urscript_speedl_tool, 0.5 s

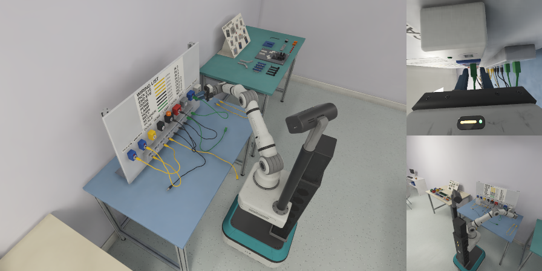R -46 1050 1374, -84 0 -55, 0 100 0, 27. Base. Camera 1254, 0 72 69, 100 0 0

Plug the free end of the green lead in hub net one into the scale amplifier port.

speedl(in_tool([-0.110, 0.006, -0.144, -0.41, 0.40, -0.14]), a=5)
rq_move(193)
set_base([0.000, 0.000, 0.000])
